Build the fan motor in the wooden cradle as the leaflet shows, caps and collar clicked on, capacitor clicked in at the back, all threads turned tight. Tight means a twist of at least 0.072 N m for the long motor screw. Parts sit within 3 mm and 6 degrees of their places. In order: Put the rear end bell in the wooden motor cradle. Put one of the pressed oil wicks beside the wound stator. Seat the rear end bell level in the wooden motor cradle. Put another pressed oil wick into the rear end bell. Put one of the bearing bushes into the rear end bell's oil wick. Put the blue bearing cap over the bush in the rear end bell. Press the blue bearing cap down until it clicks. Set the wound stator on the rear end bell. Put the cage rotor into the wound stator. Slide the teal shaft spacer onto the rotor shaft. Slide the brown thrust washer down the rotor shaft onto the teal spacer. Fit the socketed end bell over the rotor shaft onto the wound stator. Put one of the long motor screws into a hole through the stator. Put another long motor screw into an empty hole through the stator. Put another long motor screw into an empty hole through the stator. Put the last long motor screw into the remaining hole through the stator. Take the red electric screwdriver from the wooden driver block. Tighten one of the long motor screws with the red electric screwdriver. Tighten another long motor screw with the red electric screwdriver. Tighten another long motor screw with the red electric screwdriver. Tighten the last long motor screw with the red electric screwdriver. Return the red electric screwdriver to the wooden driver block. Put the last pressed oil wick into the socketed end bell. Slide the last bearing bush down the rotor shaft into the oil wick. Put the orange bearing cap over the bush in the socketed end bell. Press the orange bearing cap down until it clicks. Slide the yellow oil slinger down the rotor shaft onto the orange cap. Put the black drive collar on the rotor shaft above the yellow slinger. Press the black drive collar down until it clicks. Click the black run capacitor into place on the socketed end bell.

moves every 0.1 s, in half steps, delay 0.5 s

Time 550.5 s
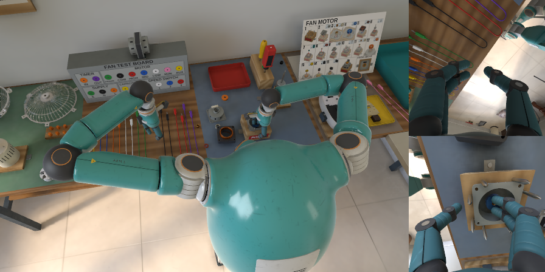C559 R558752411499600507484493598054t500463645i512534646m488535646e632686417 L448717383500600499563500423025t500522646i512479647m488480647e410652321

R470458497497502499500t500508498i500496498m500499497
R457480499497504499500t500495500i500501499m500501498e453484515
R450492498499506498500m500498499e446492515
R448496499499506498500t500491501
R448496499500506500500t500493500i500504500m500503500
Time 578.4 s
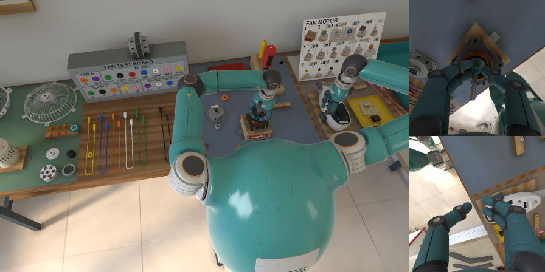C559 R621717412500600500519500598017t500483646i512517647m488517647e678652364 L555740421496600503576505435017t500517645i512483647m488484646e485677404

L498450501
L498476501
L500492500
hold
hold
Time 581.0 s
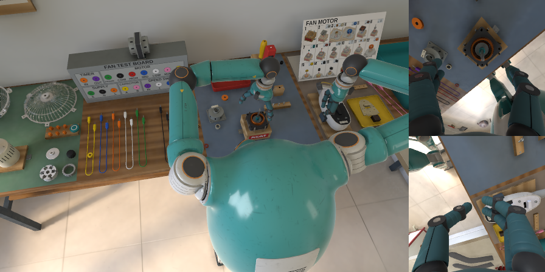C559 R621717412500600500519500598017t500483646i512517647m488517647e678652364 L549724418496600503576505435123t500570647i512430647m488430647e479667403

L472518489t500493500i500505500m500505500
L472518489t500497500i500505500m500506500
L472518489499500498500t500494500i500505500m500506500
L471520487t500497500i500505500m500506500
L471520487t500494500i500505500m500506500
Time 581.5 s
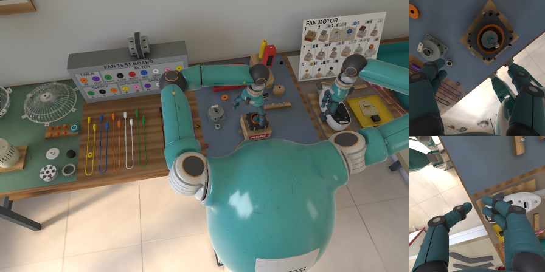C559 R621717412500600500519500598017t500483646i512517647m488517647e678652364 L542729415497600503576504435113t500566646i512436647m488437646e471670402

L472518489t500493500i500505500
L473518491i500505500m500506500
L472518489t500499500i500505500
L472518489t500496500i500505500m500505500
L470518490499500498500t500498500i500505500
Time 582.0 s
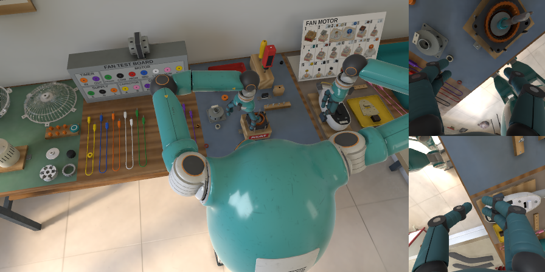C559 R621717412500600500519500598017t500483646i512517647m488517647e678652364 L534734412498600502576503435098t500559646i512443647m488445646e463673400

L472518489t500493500i500505500m500505500
L472518489t500497500i500505500
L472518489t500494499i500505499m500506497
L472520489t500497499i500505497m500504496
L472518489t500494496i500506494m500505493
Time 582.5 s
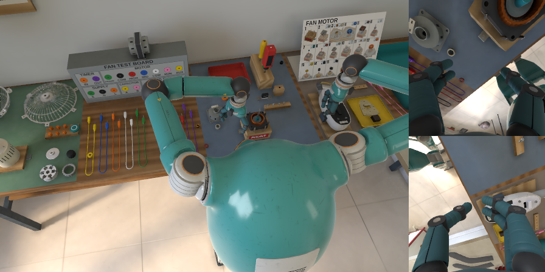C559 R621717412500600500519500598017t500483646i512517647m488517647e678652364 L527739409498600502576503435084t500552646i512450647m488452646e455675397

L472518489499500498500t500494494i500505493
L472518489t500495494i500504493m500504493
L472518489t500495493i500504494m500503495
L472518489i500504493m500505493
L472518489t500497495i500504494
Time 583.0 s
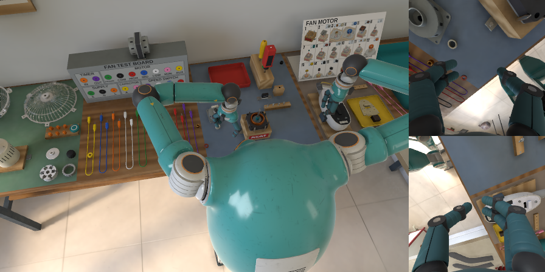C559 R621717412500600500519500598017t500483646i512517647m488517647e678652364 L519744406498600502576502435070t500546645i512458645m488459643e448678393

L472520489t500498497i500504496m500505496
L472520489499500498500t500498496i500503498
L472518489t500497496i500504499m500504499e476500480
L471518487t500496497m500504500
L472518489t500496499i500505500m500505500
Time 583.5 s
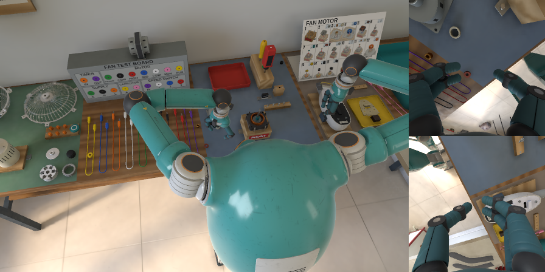C559 R621717412500600500519500598017t500483646i512517647m488517647e678652364 L511749404499600501576501435054t500537636i512466634m488466633e440681389

L472518489t500496500i500505500m500504500
L473516491t500497500i500505500m500504500
L480514494t500494500
L487510494t500497499i500501499m500501499
Lt500497500i500501500m500501500
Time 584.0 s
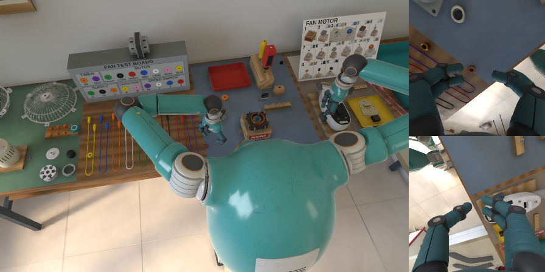C559 R621717412500600500519500598017t500483646i512517647m488517647e678652364 L504754400500600501576500435044t500533630i512471631m488472631e433682383

Lt500500499i500501499
Lt500499499i500503499m500502499
Lt500499500i500501500m500501500
L500502500i500499500m500499500
L500510500i500499501m500499501
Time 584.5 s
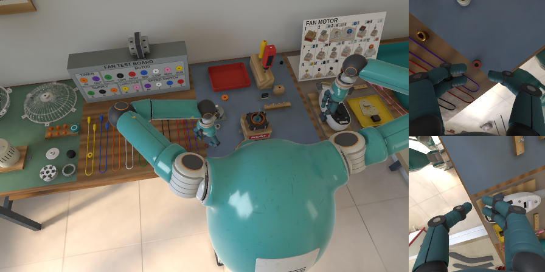C559 R621717412500600500519500598017t500483646i512517647m488517647e678652364 L498758398500600501576500435033t500526630i512476630m488476630e429683378

L499524498t500499500
L499538498501498502500
L502546499502498503500
L502538499
L500522500
L500508500
L500504500
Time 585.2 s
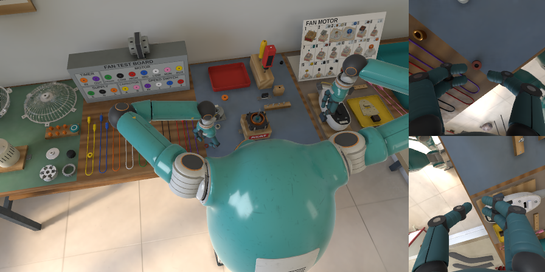C559 R621717412500600500519500598017t500483646i512517647m488517647e678652364 L498760398500600501576501435031t500525630i512477630m488476631e429684378

Lt500496500i500504500m500504500
Lt500495500i500505500m500505500
Li500505500m500505500
Lt500497500i500505500m500505500
Li500505500m500505500
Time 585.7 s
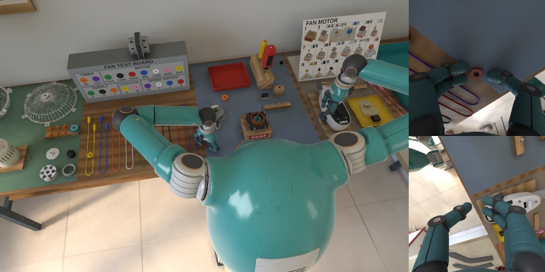C559 R621717412500600500519500598017t500483646i512517647m488517647e678652364 L498768398498600502576502435031t500525629i512477631m488476631e430690379

Lt500498500i500505500m500505500
Lt500497500i500505500m500505500
Lt500497500i500505500m500505500
Lt500496500i500505500m500505500
Lt500501500i500505500m500499500
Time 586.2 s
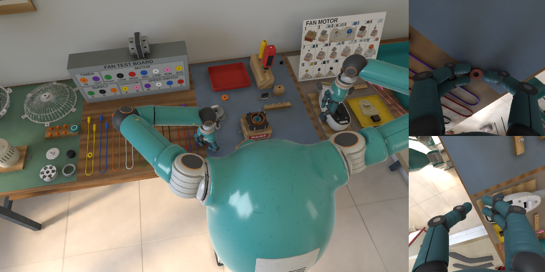C559 R621717412500600500519500598017t500483646i512517647m488517647e678652364 L498768398498600502576502435020t500520629i512483630m488482630e430690379

Li500503500m500499500
Lt500498499i500502499m500502499
Lt500496499i500501499m500504499
Li500501499
Lt500496499i500502499
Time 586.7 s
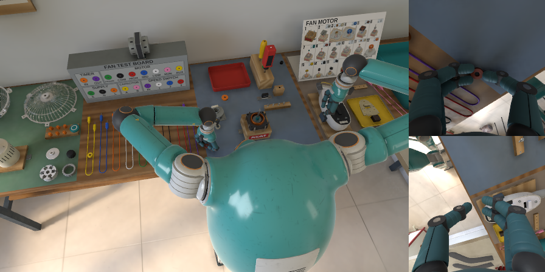C559 R621717412500600500519500598017t500483646i512517647m488517647e678652364 L498768398498600502576502435013t500518630i512488631m488487631e430690379

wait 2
L499496498m500505498
L500488500
L504466502
L510444505
L525432510t500498499i500501499m500503498
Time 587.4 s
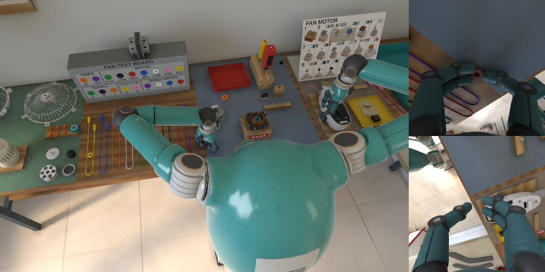C559 R621717412500600500519500598017t500483646i512517647m488517647e678652364 L498768398498600502576502435012t500517629i512490631m488486631e430690379

L541428517e533460534
L557434524e549464545
L566442527
L572448528
L575450529
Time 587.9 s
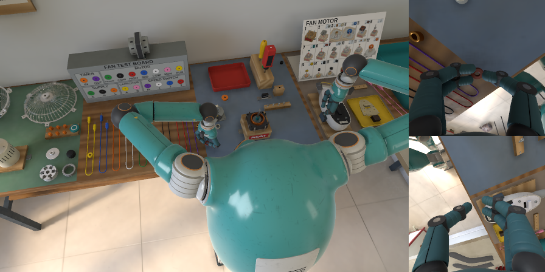C559 R621717412500600500519500598017t500483646i512517647m488517647e678652364 L500759399498600502577502436012t500517630i512490631m488487631e430686379

L575452529
L573452530
L573452530
L573452527
L573454527
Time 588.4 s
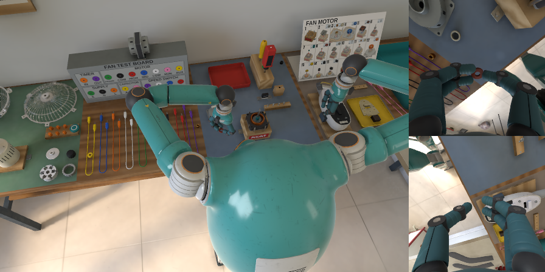C559 R621717412501600500519500598017t500483646i512517647m488517647e678652364 L516743405498600501577502436012t500517630i512490630m488487631e443678390

L573454530
L575452529
L569458528
L556476522t500497498i500500501
L538494516
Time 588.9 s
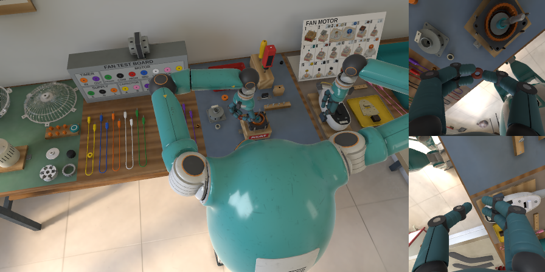C559 R621717412501600500519500598017t500483646i512517647m488517647e678652364 L536730413498600501577502436012t500517630i512490630m488487631e462672400

L519502507
hold
Li500502498
hold
L498502501
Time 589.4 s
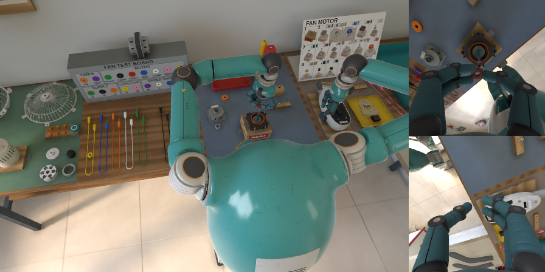C559 R621717412501600500519500598017t500483646i512517647m488517647e678652364 L554720420498600501577502436012t500517629i512490631m488487631e481666403

L499508503
L499518503502500499500
L498528501
L497534502501500497500
L497544502
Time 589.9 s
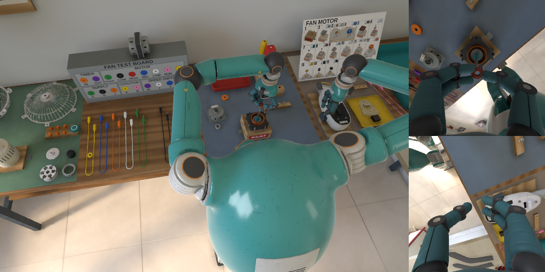C559 R621717412500600500519500598017t500483646i512517647m488517647e678652364 L555720421499600502577502436012t500517629i512489631m488487630e484666403

L498552501
L502558499
L502556499
L500542500
L500522500t500498499m500502499
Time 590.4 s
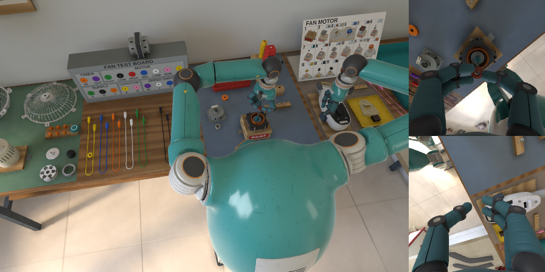C559 R621717412500600500519500598017t500483646i512517647m488517647e678652364 L555727421500600503577502436012t500517629i512489631m488487630e483669403

L500510500t500499500i500501500m500501500
Lt500501500i500499500m500499500
Lt500502500i500497500m500498500
Lt500504500i500496500m500496500
Lt500505500i500491500m500493500
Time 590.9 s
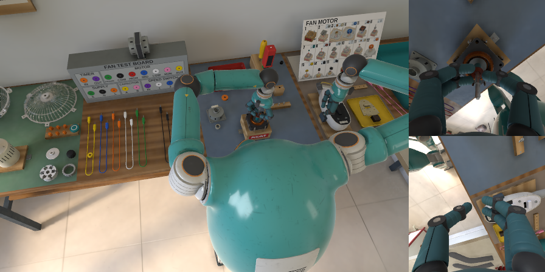C559 R621717412500600500519500598017t500483646i512517647m488517647e678652364 L555740421500600503577502436012t500517629i512489631m488487630e482677404

Lt500503500
hold
hold
hold
hold
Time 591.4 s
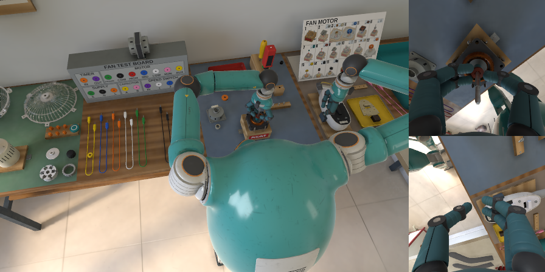C559 R621717412500600500519500598017t500483646i512517647m488517647e678652364 L555741421500600503577502436017t500520629i512486631m488485631e482678404

hold
L500484500
R498500501t500499500i500501500m500501500 L500466500
R486500504 L500442500
R469500510t500496500i500503500m500503500 L498426501
R443500519500494500500i500503500m500503500 L489416502
R423498527500488500500t500496500i500503500m500504500e469530590 L474424500m500499500
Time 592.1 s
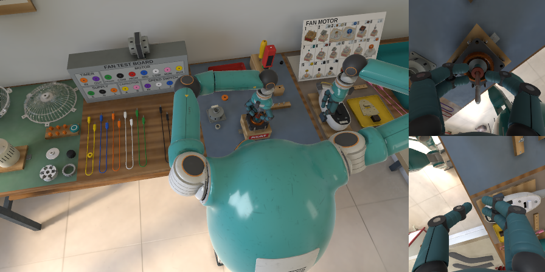C559 R621717412500600500519500598017t500483646i512517647m488517647e678652364 L555741421500600503577502436025t500522629i512479631m488480631e482678404

R411498531500486500500t500496500i500504500m500504500e453530602 L440448497
R406498530500486500500i500504500m500504500e443528601 L406476497t500501500
R406500527500484500500t500496500i500505500m500505500 L389496496m500499500
R406500527500484500500 L385498493i500499499e395496467
R409498528500484500500t500495500i500505500m500505500 L389498489
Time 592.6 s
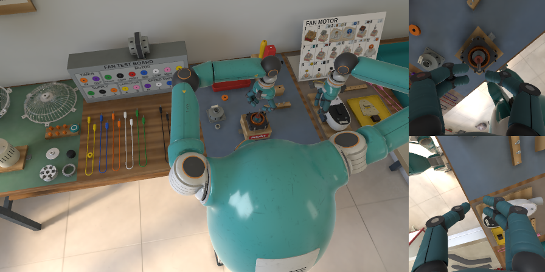C559 R613717415500600500516500599023t500479646i512519647m488519647e676656372 L553722421500600503577502436025t500522629i512479631m488480631e481669403

R409498528500484500500m500503500 L392500485m500499500
R408500526501484502500t500495500i500505500m500505500 L390502481i500499500
R407498525501484502500m500503500 L389498477498500501500t500501501m500499500
R409498524500484500500t500495500i500506500m500506500 L394498469
R409500524500484500500t500497500i500503500m500503500 L395500464t500501500i500499500m500499500
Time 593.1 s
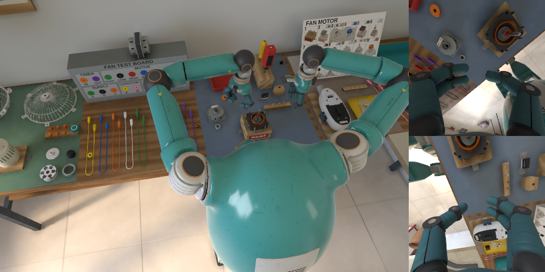C559 R588717423500600500502500600034t500474646i512525647m488525647e660663398 L527717420500600503577502436027t500523629i512479631m488479631e459665398

R408500522501484502500t500494500i500506500m500506500 L398500460e423488414
R407498520503484501500t500497500i500503500m500503500 L398500457497500499500t500501500i500498501e429484405
R407500520503484501500t500494500i500506500m500506500 L401500451i500499500
R407502520501484502500t500497500i500503500m500503500 L404498444498500501500t500501500i500499500m500499500
R408510519500484500500t500494500i500506500m500507500 L407500440
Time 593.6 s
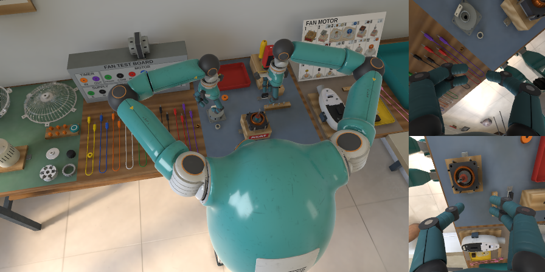C559 R563716431500600499487501599047t500467646i512532647m488531647e637667414 L498717413500600502577501436029t500524630i512478630m488478631e433665382

R408516519500484500500t500497500i500504500m500504500e408502503 L408500439t500501500i500499500
R412530517501484502500t500493500i500507500m500507500e415508499 L412500437
R420544515501484502500t500496500i500504500m500503500 L417498438497500499500
R435560512501484502500t500493500i500506500m500506500 L436498453
R446572512501484502500t500496500 L458498470
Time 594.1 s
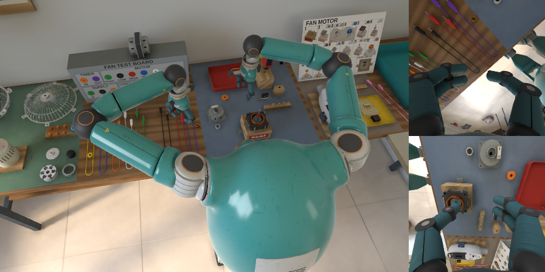C559 R538717436500600500472500596059t500461646i512537647m488537647e613668422 L471717400500600501577501436031t500525630i512477631m488477631e415662356

R460584508501486502500t500494500i500506500m500506500 L482500486
R475586506501488502500
R488568503501492502500t500496500i500504500m500504500
R496544500
R498520501 L500500500
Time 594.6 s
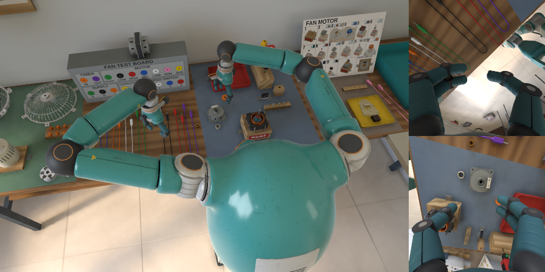C559 R517728440500600499458501591074t500454646i512545647m488545647e590673421 L450717385500600500577500436032t500525630i512476631m488476631e409654324

R500508500
hold
hold
R500512500
R499528498502500499500t500501500i500499500m500500499e495508496
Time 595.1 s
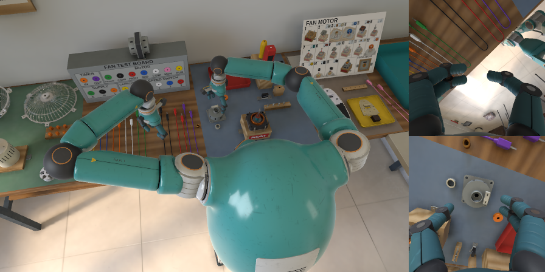C559 R512745442500600500451500587085t500448646i512550647m488550647e583683420 L449717384500600500577500436032t500525630i512476631m488476631e410652321

R499544498e492516495
R499550498t500503500i500497500m500497500e492522495
R501548497t500505500i500498500m500498500e496526498
R500534500500500500500t500503500i500498500m500496500
R500524500i500498500
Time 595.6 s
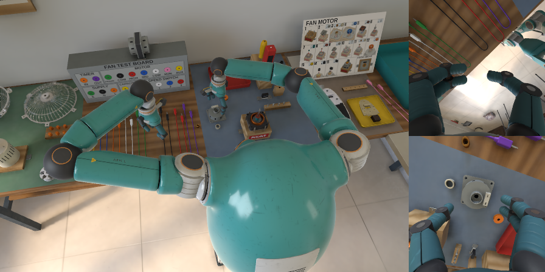C559 R512748442500600500451500587085t500448646i512550647m488551647e583684419 L449717384500600500577500436032t500525630i512476631m488476631e410652321

R500516500t500506500i500494500m500494500
R500508500t500499500i500499500m500498500
Rt500505500i500495500m500495500
Rt500498500i500501500m500502500
Rt500503500i500495500m500495500
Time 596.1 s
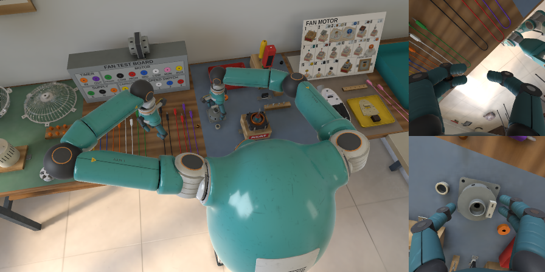C559 R512759441500600500451500587079t500452646i512548647m488548646e582690418 L449717384500600500577500436032t500525630i512476631m488476631e410652321

Rt500504500i500495500m500495500
hold
Rt500499500i500495500m500500501
Rt500503500i500498500m500498500
Rt500508499i500494499m500493499
Rt500515498i500491499m500489499
Ri500490499
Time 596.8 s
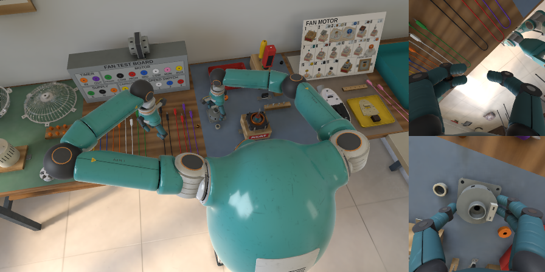C559 R512760441500600500451500587069t500456646i512542647m488542646e582691418 L449717384500600500577500436032t500525630i512476631m488476631e410652321

Rt500515498i500489499m500489499
Rm500488499
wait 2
R500484500
R502466499
R510438496
R520414490500502500500
R534404486500504500500
R544408480499504498500e551446513 L500500500
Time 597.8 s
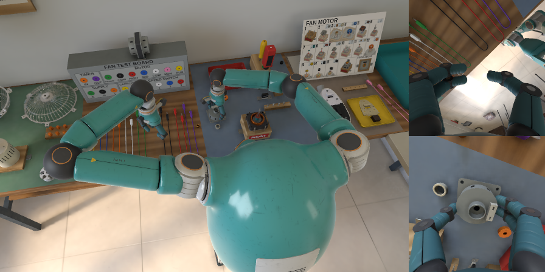C559 R512760441500600500451500587065t500458645i512540647m488540647e582691418 L449717384500600500577500436032t500525630i512476631m488476631e410652321

R554414473
R562418471499502498500
R567426468500504500500
R570426468498504501500
R572428467497504499500
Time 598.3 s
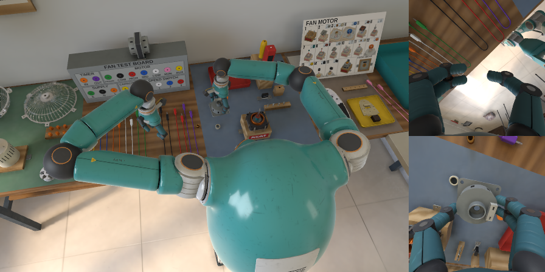C559 R515745440500600501452499588065t500458645i512540647m488540647e588682421 L449717384500600500577500436032t500525630i512476631m488476631e410652321

R572430467499504498500
R575436465499504498500e570460487
R577450464e574468482
R571490466497504499500e569492483
R558530471
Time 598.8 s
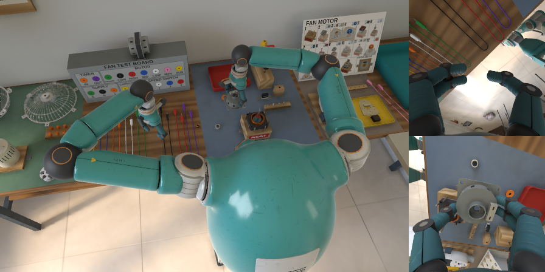C559 R532721431500600501455499589065t500458645i512540647m488540647e606671422 L449717384500600500577500436032t500525630i512476631m488476631e410652321

R534548483
R514540496
R502522499
R500508500
hold
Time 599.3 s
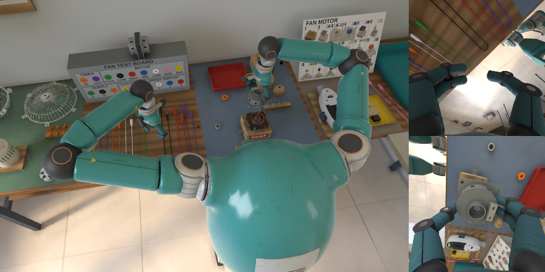C559 R552708422500600501458499591065t500458645i512540647m488540647e625663418 L449717384500600500577500436032t500525630i512476631m488476631e410652321

R500500500
R500500500
R499510498500502500500
R499522498
R499536498503502501500
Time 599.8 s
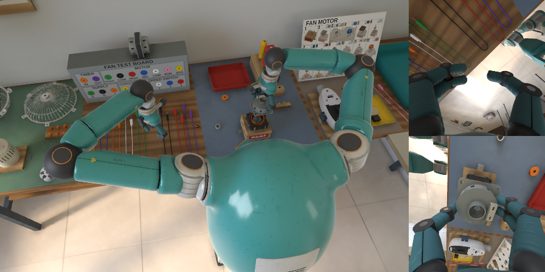C559 R557716420500600500459500591065t500458645i512540647m488540647e630667417 L449717384500600500577500436032t500525630i512476631m488476631e410652321

R497546499
R497546499
R500540500
R501544502
R501550502
R500544500
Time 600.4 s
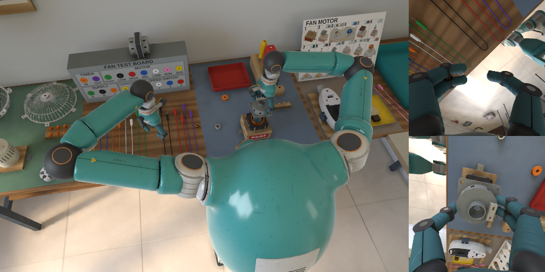C559 R557721420500600501460500592065t500458645i512540647m488540647e631670418 L449717384500600500577500436032t500525630i512476631m488476631e410652321

R500532500
R500520500
R500512500t500511499i500492499m500491499
R500506500t500504500i500497500m500497500
R500502500500502500500t500499500i500501500m500501500
